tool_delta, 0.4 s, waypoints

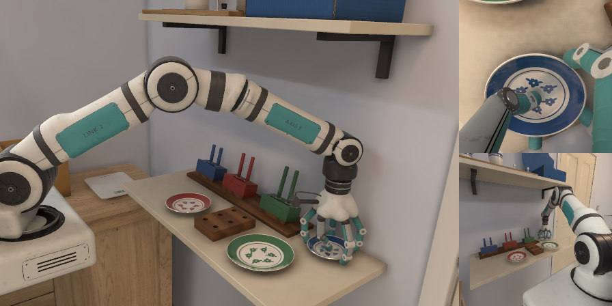R 268 516 858, 0 100 0, 80 0 60, 63, tips 0 -3 144, 56 -18 147, 34 47 147, -34 46 147, -56 -18 147. Base. Camera 534, 1 32 95, 100 -4 0

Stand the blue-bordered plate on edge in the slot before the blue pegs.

R508496463497500500485t500496502i494502499m497495500r504495500l505502499
